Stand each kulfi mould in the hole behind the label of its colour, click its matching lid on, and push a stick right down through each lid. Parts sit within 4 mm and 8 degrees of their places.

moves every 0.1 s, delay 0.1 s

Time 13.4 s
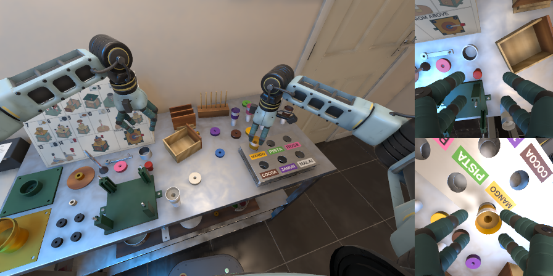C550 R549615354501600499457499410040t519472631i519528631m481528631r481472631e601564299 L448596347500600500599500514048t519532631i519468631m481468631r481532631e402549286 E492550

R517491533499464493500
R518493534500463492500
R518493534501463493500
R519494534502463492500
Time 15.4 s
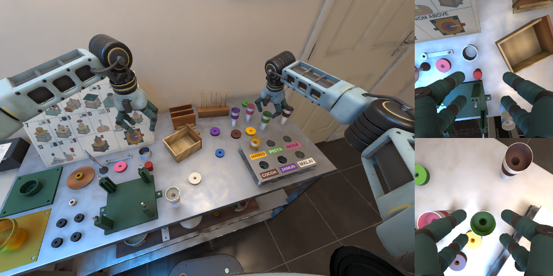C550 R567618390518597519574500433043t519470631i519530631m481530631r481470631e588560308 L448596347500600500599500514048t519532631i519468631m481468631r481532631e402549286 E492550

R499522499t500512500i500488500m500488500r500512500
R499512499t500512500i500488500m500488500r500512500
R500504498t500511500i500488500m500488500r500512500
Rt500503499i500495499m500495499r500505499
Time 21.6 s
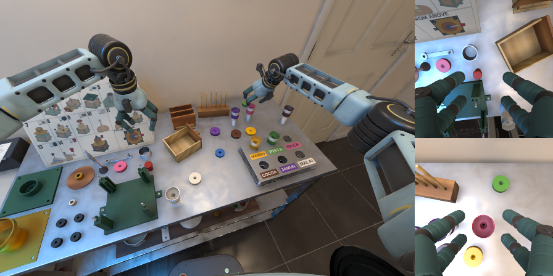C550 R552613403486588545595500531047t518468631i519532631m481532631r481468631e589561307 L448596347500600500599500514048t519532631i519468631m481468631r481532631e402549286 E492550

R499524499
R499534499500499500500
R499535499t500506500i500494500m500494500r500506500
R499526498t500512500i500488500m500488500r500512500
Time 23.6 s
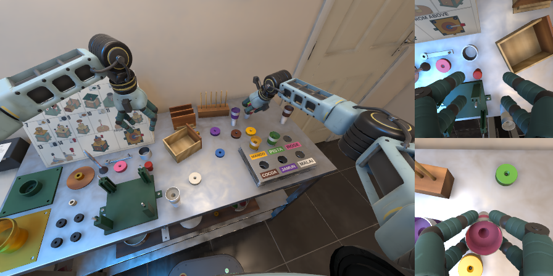C550 R552626403485588545595500532012t519486629i519514629m481519630r481481630e587567307 L448596347500600500599500514048t519532631i519468631m481468631r481532631e402549286 E492550

R503468495498500499500m500489496
R509455487497500499500
R517451477496500499500i500498499m500488496r500511496
R526458466495500499500t500502499i500496498m500487495r500513495
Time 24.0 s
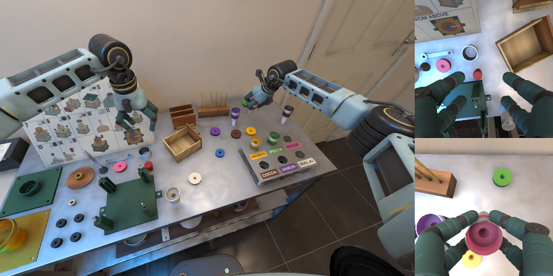C550 R554616401486589543595500531012t519486629i519514629m481519630r481481630e590563306 L449596347500600500599500514048t519532631i519468631m481468631r481532631e402549286 E492550

R534467458495500498500t500503499i500494498m500485494r500515494
R538479452494500498500m500484494
R540487450494500498500
R541493449494500499500r500516494
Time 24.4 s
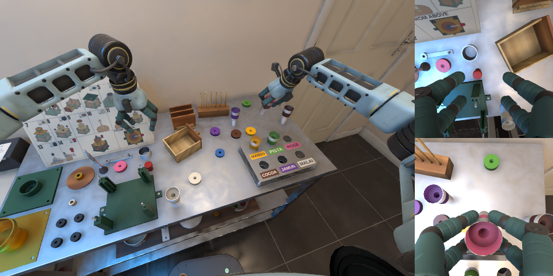C550 R565606387488592538595499531011t519486629i519513629m481518630r481481630e603558298 L448596347500600500599500514048t519532631i519468631m481468631r481532631e402549286 E492550

R541496449494500499500i500496499
R540499450494500498500
R536502453494500498500
R527509464
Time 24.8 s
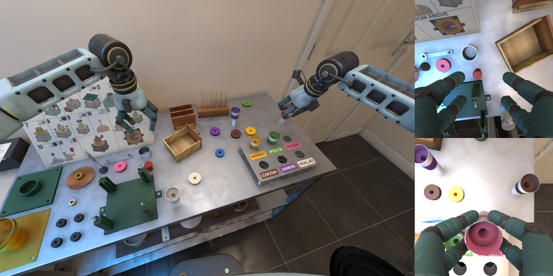C550 R579605370490594533595500531011t519486629i519513629m481518630r481482630e615556284 L448596347500600500599500514048t519532631i519468631m481468631r481532631e402549286 E492550

R517515476
R508513488498500500500
R503507495
Ri501496499
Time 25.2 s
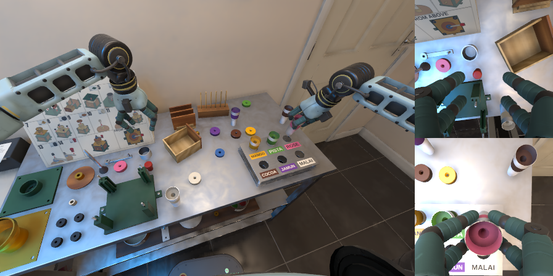C550 R585609363490595530595500531011t519486629i519513629m481518630r481482630e620556276 L448596347500600500599500514048t519532631i519468631m481468631r481532631e402549286 E492550

Ri501496499r501516494
Ri501496499r501516494
Ri501496499m501484494r501516494
R499503500496500498500i501496499m501484494r501516494
R498511502491500496500i501496499m501484494r501516494
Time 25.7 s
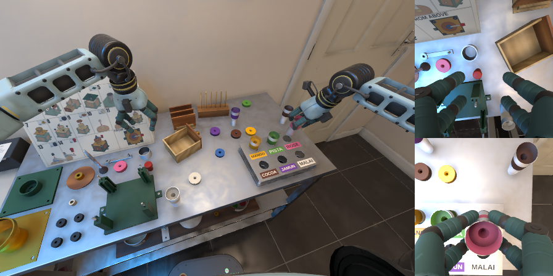C550 R585609363490595530595500531011t519486629i519513629m481518630r481482630e620556276 L448596347500600500599500514048t519532631i519468631m481468631r481532631e402549286 E492550

R497521503488500495500i501496498m501485494r501516493
R497530502491500496500i501496498m501485494r501516493
R498534500495500497500i501496499m501484494r501516494
R499533498t499502500i501496499m501485494r501515494e495505507
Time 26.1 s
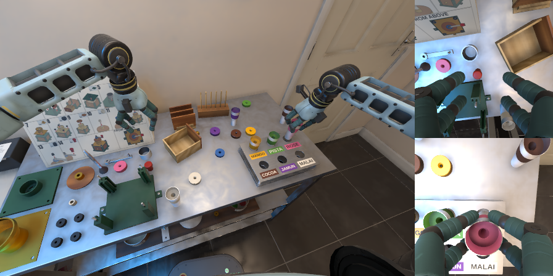C550 R585615364494598519595500531010t519486629i519513629m481518630r481482630e617558282 L448596347500600500599500514048t519532631i519468631m481468631r481532631e402549286 E492550

R499526497t500501500i500498500m500492498r500508498
R499515498t500500499i500500499m500501500r500500499
Rt500498500i500502500m500502500r500498500
Rt500496500i500504500m500504500r500496500
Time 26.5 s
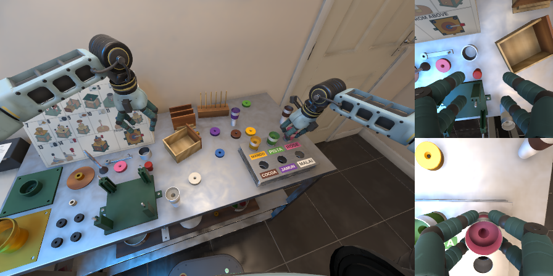C550 R584626363496598517595499531011t519486629i519513630m481519630r481481630e616560284 L448596347500600500599500514048t519532631i519468631m481468631r481532631e402549286 E492550

Rt500487501i500514501m500510500r500490500
Rt500484502i500519501m500514501r500485501
Ri500515501m500509501r500491501
Ri500508501
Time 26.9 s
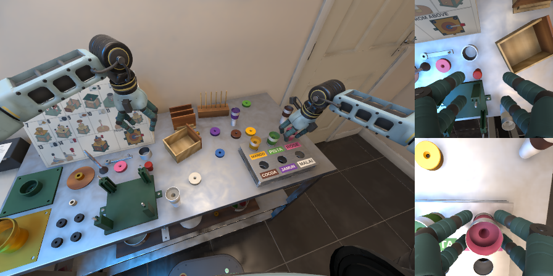C550 R584626363496598517595499531033t519475630i519524630m481528631r481472630e616560283 L448596347500600500599500514048t519532631i519468631m481468631r481532631e402549286 E492550

hold
hold
hold
R499500499
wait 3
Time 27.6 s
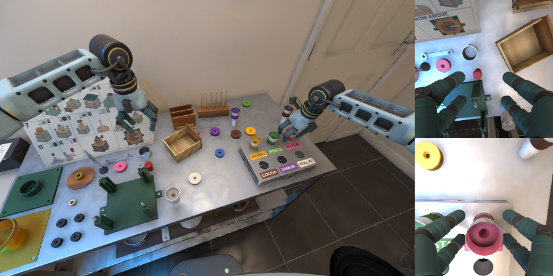C550 R584626363496598517595499531047t519469631i519532631m481532631r481468631e616560284 L448596347500600500599500514048t519532631i519468631m481468631r481532631e402549286 E492550

R499484499
R500470500
R501462505502500501500
R504466513504500502500
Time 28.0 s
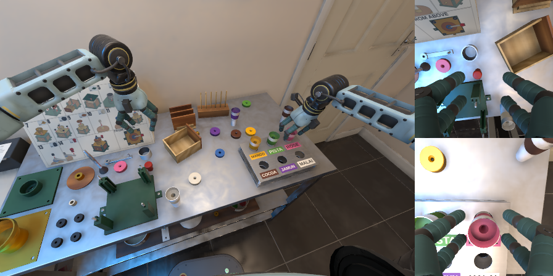C550 R584621364496598518595499531047t519469631i519532631m481532631r481468631e616559283 L448596347500600500599500514048t519532631i519468631m481468631r481532631e402549286 E492550

R508474528507500503500
R512481544511500504500
R515486554513500505500
R517489558514500505500
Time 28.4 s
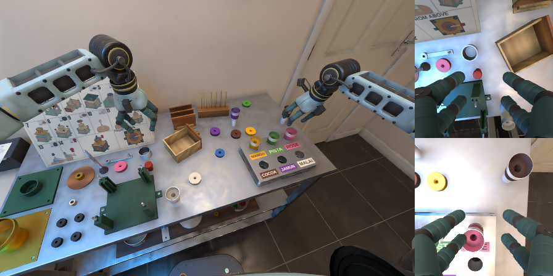C550 R587612375492596526595500531047t519469631i519532631m481532631r481468631e615558286 L448596347500600500599500514048t519532631i519468631m481468631r481532631e402549286 E492550

R517492557514500504500
R515496552514500504500
R511505539511501503500
R507512525508501502500
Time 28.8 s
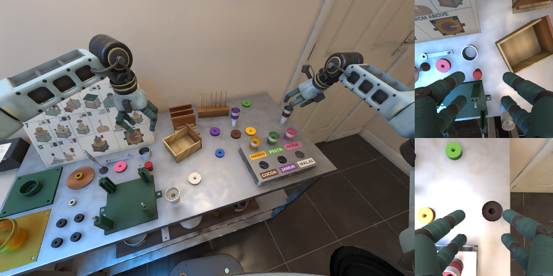C550 R593610394486591540595501532047t519469631i519532631m481532631r481468631e607559294 L448596347500600500599500514048t519532631i519468631m481468631r481532631e402549286 E492550

R504512512
R501507504503500500500
R500502500
hold
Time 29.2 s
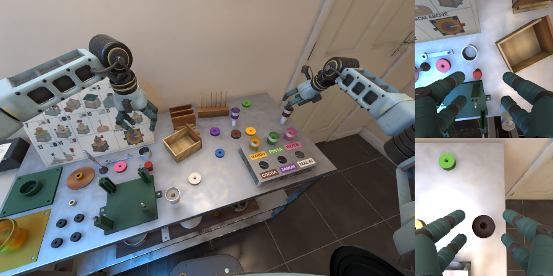C550 R594613399485588544595501531047t519469631i519532631m481532631r481468631e603561297 L448596347500600500599500514048t519532631i519468631m481468631r481532631e402549286 E492550

hold
R498511498
R498524498501500499500
R498533498
R499534499t500506500i500494500m500494500r500506500
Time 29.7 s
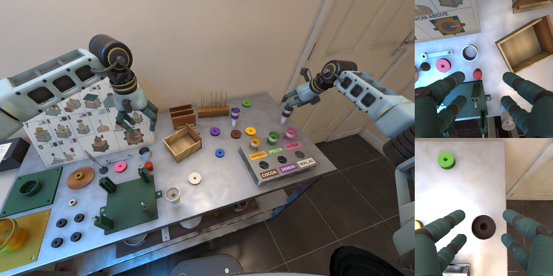C550 R594617399485588545595500531047t519469631i519532631m481532631r481468631e603563297 L448596347500600500599500514048t519532631i519468631m481468631r481532631e402549286 E492550

R499524499t500512500i500488500m500488500r500512500
R500514499t500512500i500488500m500488500r500512500
R499505498t500512500i500487500m500487500r500512500
Rt500501499i500497499m500497499r500502499
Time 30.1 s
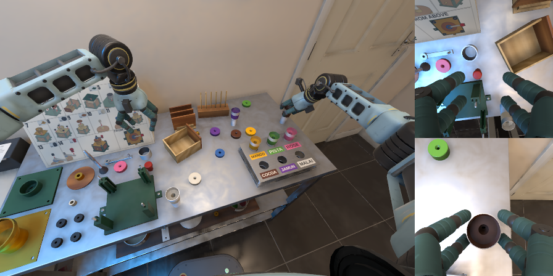C550 R594626399485588545595500531029t519478631i519523631m481523631r481476631e601566298 L448596347500600500599500514048t519532631i519468631m481468631r481532631e402549286 E492550

Rt500504499i500493498m500492498r500507498
Rt500507496i500489495m500486494r500513495
Rt500510496i500486494m500483493r500516494
Rt500506498i500491497m500487495r500513496
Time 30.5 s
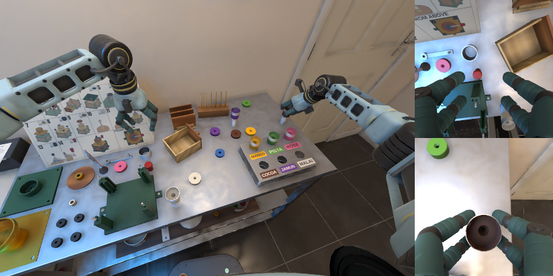C550 R594627399485588545595500531018t519483630i519517630m481520631r481480631e601566298 L448596347500600500599500514048t519532631i519468631m481468631r481532631e402549286 E492550

R499490497t500502500i500496499m500492498r500510497
R498475495499500500500
R493461489498500499500
R487452479497500499500t499503499m500492497r500509497
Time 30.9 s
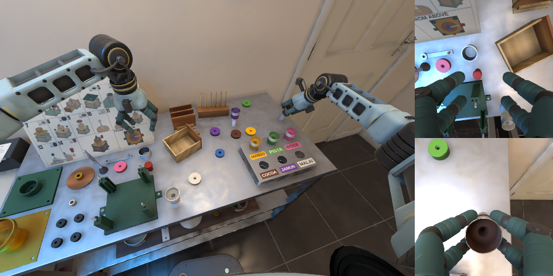C550 R594624399485588545595500531015t519484630i519516630m481517630r481482630e602565297 L448596347500600500599500514048t519532631i519468631m481468631r481532631e402549286 E492550

R481451469497500499500t499504499i500493498m500490496r500511496
R476455459497500499500t499505498i500492497m500488495r500513495
R472463453497500499500t500506498i500490497m500487495r500514495
R469470449496500499500
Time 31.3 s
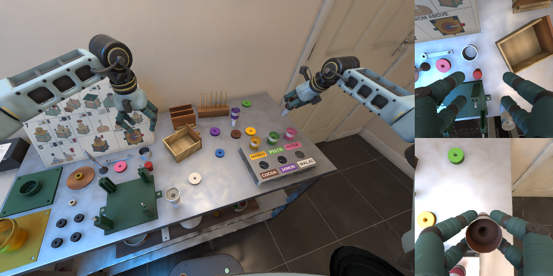C550 R589609390487590543595499531014t519485630i519515630m481517630r481482630e610559291 L448596347500600500599500514048t519532631i519468631m481468631r481532631e402549286 E492550

R467475447496500500500
R466480445496500500500
R466483444496499500500
R466484443495499499500
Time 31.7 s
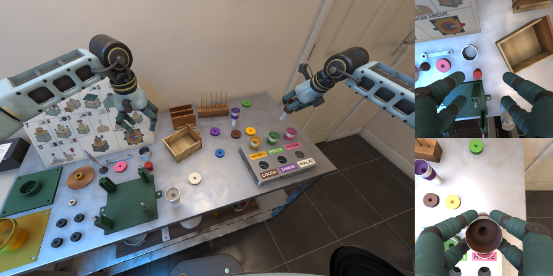C550 R578600373488591540595499531014t519485629i519515630m481517630r481482630e617556282 L448596347500600500599500514048t519532631i519468631m481468631r481532631e402549286 E492550

R466486443
R465489443495500499500
R465495443
R465501443495500500500
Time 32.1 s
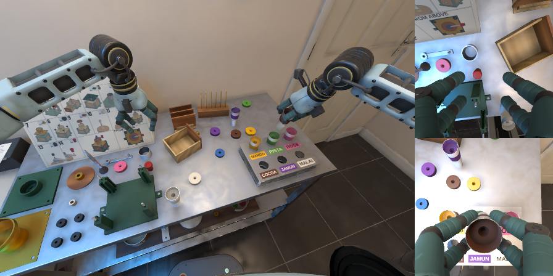C550 R567595354489593536595499531014t519485629i519515630m481517630r481482630e621554275 L448596347500600500599500514048t519532631i519468631m481468631r481532631e402549286 E492550

R468511447495500500500
R473523455
R479532466496499499500
R487538479
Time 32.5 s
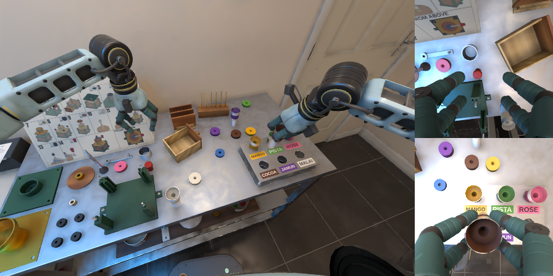C550 R557598337490594532595500531014t519485629i519515630m481517630r481482630e622554272 L448596347500600500599500514048t519532631i519468631m481468631r481532631e402549286 E492550

R493532489
R497519495499500500500
R499507497
Re500497502
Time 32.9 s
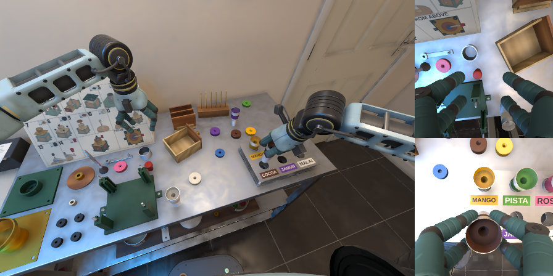C550 R553609332491595530595500531014t519485629i519515630m481517630r481482630e622556272 L448596347500600500599500514048t519532631i519468631m481468631r481532631e402549286 E492550

hold
Rt499505498r500515494
hold
hold
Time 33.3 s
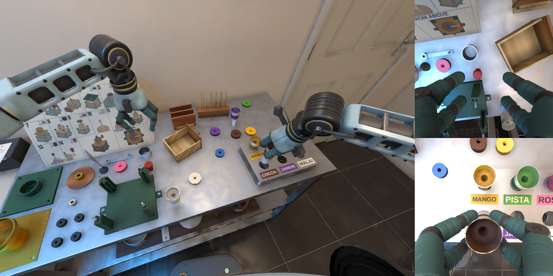C550 R553609332491595530595500531014t519485629i519515630m481517630r481482630e622555273 L448596347500600500599500514048t519532631i519468631m481468631r481532631e402549286 E492550

R499509501496500497500
R499519502493500495500
R499529502493500495500
R499532501
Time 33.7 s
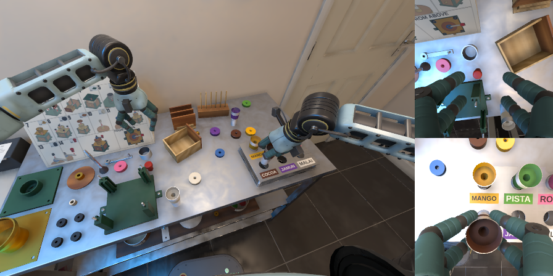C550 R553612332493596526595498531014t519485629i519515630m481517630r481482630e621556276 L448596348500600500599500514048t519532631i519468631m481468631r481532631e402549287 E492550

R499532499
R499527498t500504499i500493498m500490497r500511496
R499518498t500501500i500498499m500497499r500504499
R500509499t500499500i500501500m500501500r500499500
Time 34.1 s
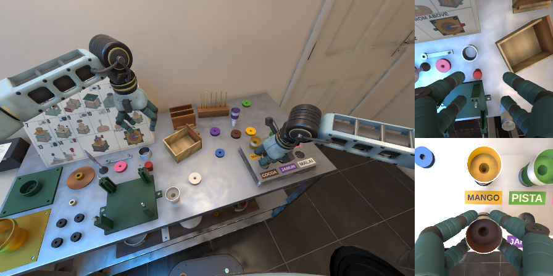C550 R553623332495597523595497531014t519485629i519515630m481517630r481482630e619559278 L448596347500600500599500514048t519532631i519468631m481468631r481532631e402549286 E492550

Rt500497500i500503500m500503500r500497500
R500500499t500495500i500505500m500505500r500495500
Rt500485500i500515500m500514500r500486500
Rt500485501i500515500m500514500r500486500
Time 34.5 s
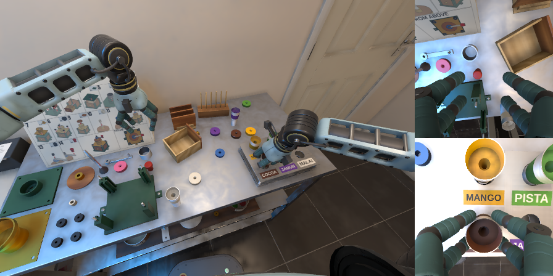C550 R553626333495597523595497531020t519482630i519518630m481520631r481479630e619560278 L448596347500600500599500514048t519532631i519468631m481468631r481532631e402549286 E492550

Rt500490501i500511500m500509500r500491500
Ri500505501r500497501
R500491499
R500476499
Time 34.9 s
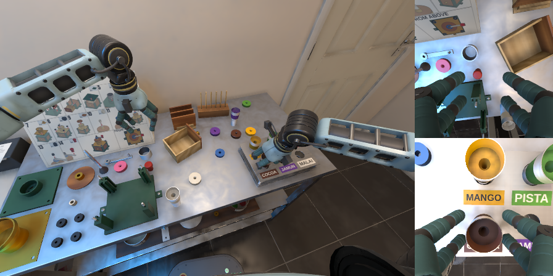C550 R553626333495597523595497531047t519468631i519532630m481532631r481467631e619560278 L448596347500600500599500514048t519532631i519468631m481468631r481532631e402549286 E492550

R498465503
R495464511500501500500
R490472526500502500500
R485482544500504501500e477499535
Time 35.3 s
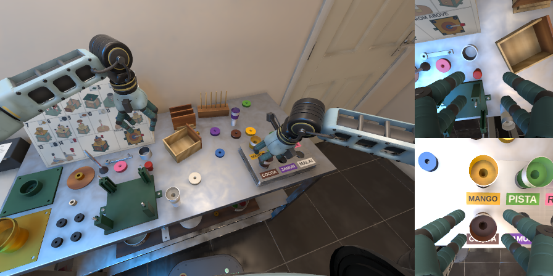C550 R553616334495597523595497531048t519468631i519532631m481532631r481468631e619558279 L448596347500600500599500514048t519532631i519468631m481468631r481532631e402549286 E492550

R481490557501505501500t500502500i500496499m500497500r500504499
R479494564501505501500t500506499i500490498m500491499r500510498
R478495566502505501500t500502500i500496499m500496500r500504499
R478495566502505501500i500501500m500501500r500499500
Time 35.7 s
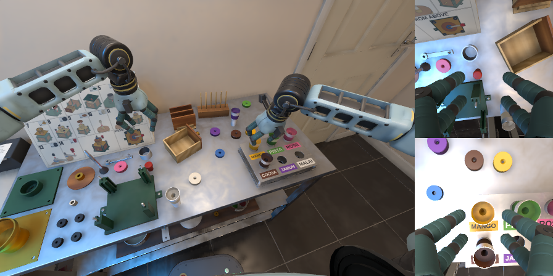C550 R547612351496597523596498526043t519470631i519529631m481530631r481471631e610559291 L448597347500600500599500514048t519532631i519468631m481468631r481532631e402550286 E492550

R478495566502505501500t500498501i500504501m500503501
R478495566502505501500
R479496565503505501500
R479498564503505501500
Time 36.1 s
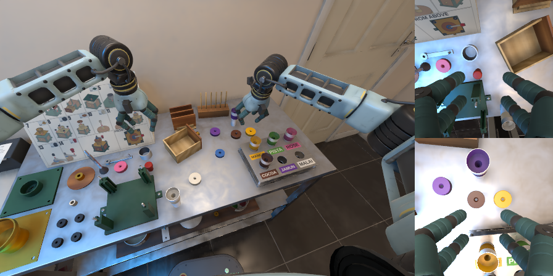C550 R540611374495597523598500521043t519470631i519529631m481529631r481471631e594560304 L448597347500600500599500514048t519532631i519468631m481468631r481532631e402550286 E492550

R482503554503505500500
R487511538
R493514521
R498510509502501500500
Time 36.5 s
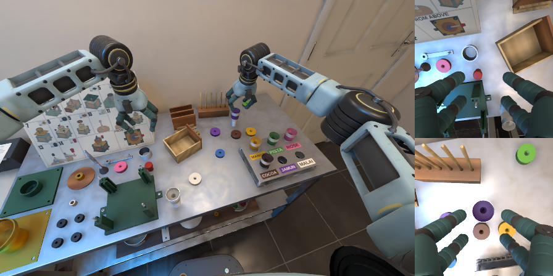C550 R534612393496597524599500515044t519470631i519530631m481530631r481470631e574559312 L449597347500600500599500514048t519532631i519468631m481468631r481532631e403549286 E492550

R501505502
hold
hold
hold
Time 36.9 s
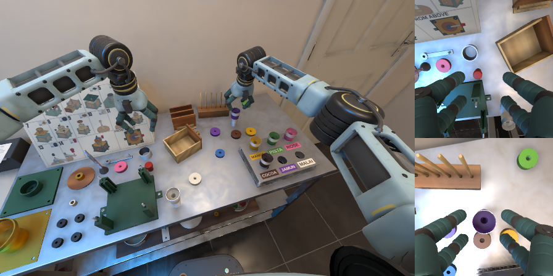C550 R533614396496597525599500515044t519470631i519530631m481530631r481470631e571560313 L448597347500600500599500514048t519532631i519468631m481468631r481532631e402550286 E492550

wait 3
R501499498
hold
hold
R500510499
R500521499
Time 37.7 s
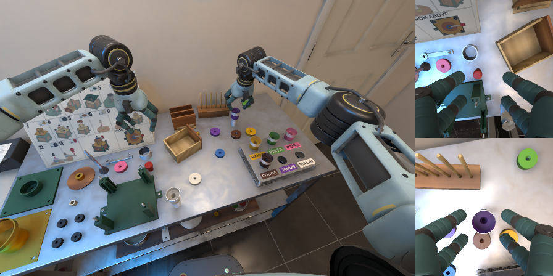C550 R534614396496597526599500515044t519470631i519530631m481530631r481470631e571560313 L449597347500600500599500514048t519532631i519468631m481468631r481532631e402550286 E492550

R500530499
R500530498t500506500i500494500m500494500r500506500
R501522498t500512500i500488500m500488500r500512500
R501512498t500512500i500488500m500488500
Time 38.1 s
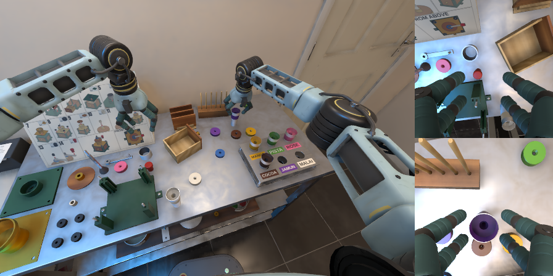C550 R534623396496597525599500515042t519471631i519529631m481529631r481471631e569564313 L448597347500600500599500514048t519532631i519468631m481468631r481532631e402550286 E492550

Rt500511500i500488500m500488500r500511500
Ri500495500m500494500r500504500
Rt499502499i500498499m500498499r500501499
Rt499505498i500493497m500492497r500507498
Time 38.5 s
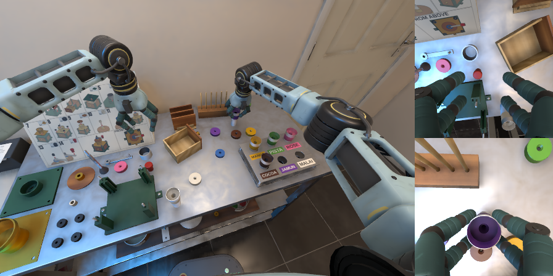C550 R534626396496597526599500515019t519483632i519518632m481518632r481481631e569565313 L449597347500600500599500514048t519532631i519468631m481468631r481532631e402550286 E492550

Rt499509496i500486494m500486494r500513495
Rt500511496i500484494m500482493r500516494
R501491497t500510496m500483493
R503477494
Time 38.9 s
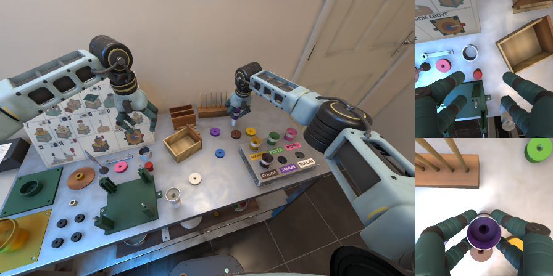C550 R534626396496597526599500515016t519484631i519516630m481517631r481483631e569565313 L449597347500600500599500514048t519532631i519468631m481468631r481532631e402550286 E492550

R508463486499500500500
R515456475
R523456464498500500500
R529461456498500500500
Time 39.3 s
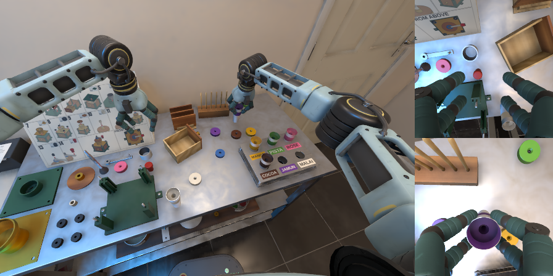C550 R536617392496597525599500515015t519485630i519516630m481517631r481483630e577561312 L449597347500600500599500514048t519532631i519468631m481468631r481532631e403550286 E492550

R532467451497500499500
R534473449497500499500
R534476447496500499500
R534478447
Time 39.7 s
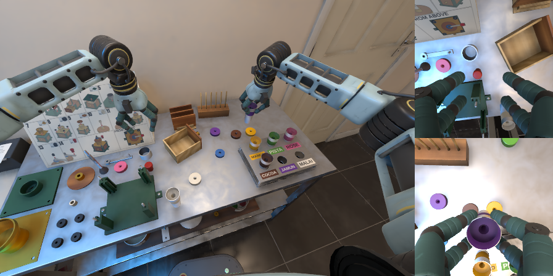C550 R546605377497597524599500515015t519485630i519516630m481517631r481483630e595557304 L448597347500600500599500514048t519532631i519468631m481468631r481532631e402550286 E492550

R534479446496500500500
R535482446
R536486445496500500500
R536493445
